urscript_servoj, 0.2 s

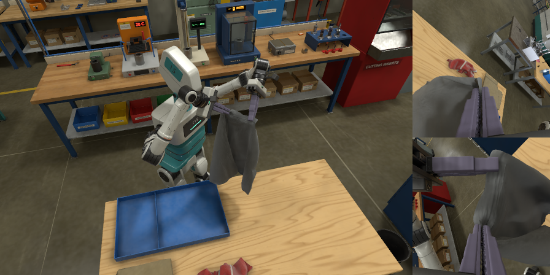R joints 128 35 -63 85 -56 88 -107, 387 -38 622, 28 69 -67, 12 -72 -69, 4. L joints 124 20 -69 59 121 -82 56, 514 -21 622, 27 -74 -61, -12 -66 74, 4. Torso joints 397. Base. Camera 898 -833 1386, -45 55 -70, 80 59 -4
servoj([2.2402, 0.6165, -1.0982, 1.4868, -0.9689, 1.5356, -1.8685]) # right
rq_move(248) # right
servoj([2.1666, 0.3467, -1.2122, 1.0252, 2.1151, -1.4307, 0.9810]) # left
rq_move(246) # left
set_torso([0.397])
set_base([0.000, 0.000, 0.0000])

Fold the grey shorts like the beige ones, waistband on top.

servoj([2.2400, 0.6178, -1.0955, 1.4884, -0.9683, 1.5349, -1.8717]) # right
rq_move(255) # right
servoj([2.1679, 0.3472, -1.2126, 1.0271, 2.1145, -1.4300, 0.9843]) # left
rq_move(249) # left
set_base([0.000, 0.000, 0.1299])
